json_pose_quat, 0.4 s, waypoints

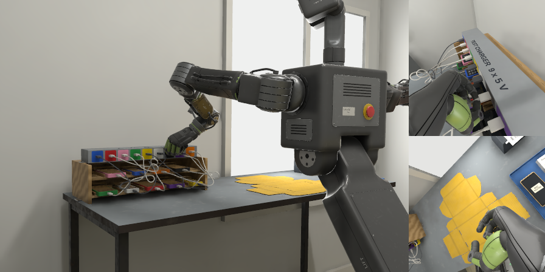R 468 -420 267, -3 91 -42, 55 -33 -77, 8, tips 17 30 107, 18 64 108, 6 44 74, -10 40 66, -21 39 59. L 598 259 147, 44 5 -89, 8 -100 -2, 0, tips 17 -39 106, 19 -52 108, 6 -43 72, -10 -40 63, -21 -39 57. Base. Camera -828 941 303, 86 -50 -5, -50 -87 1
{"right": {"position": [0.468, -0.420, 0.267], "rotation": [0.521, -0.803, -0.251, -0.142], "gripper": 0.008, "thumb": [0.017, 0.030, 0.107], "index": [0.018, 0.064, 0.108], "middle": [0.006, 0.044, 0.074], "ring": [-0.010, 0.040, 0.066], "little": [-0.021, 0.039, 0.059]}, "left": {"position": [0.598, 0.259, 0.147], "rotation": [0.017, -0.973, -0.037, -0.229], "gripper": 0.000, "thumb": [0.017, -0.039, 0.106], "index": [0.019, -0.052, 0.108], "middle": [0.006, -0.043, 0.072], "ring": [-0.010, -0.040, 0.063], "little": [-0.021, -0.039, 0.057]}, "base": [0.000, 0.000, 0.000]}

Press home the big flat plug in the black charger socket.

{"right": {"position": [0.469, -0.421, 0.266], "rotation": [0.522, -0.803, -0.251, -0.141], "gripper": 0.009, "index": [0.018, 0.063, 0.108], "middle": [0.006, 0.044, 0.075]}, "left": {"position": [0.610, 0.258, 0.148], "rotation": [0.015, -0.972, -0.034, -0.234], "thumb": [0.019, -0.050, 0.100], "index": [0.022, -0.040, 0.100], "middle": [0.006, -0.043, 0.067], "ring": [-0.010, -0.040, 0.059], "little": [-0.020, -0.039, 0.054]}, "base": [0.000, 0.000, -0.001]}
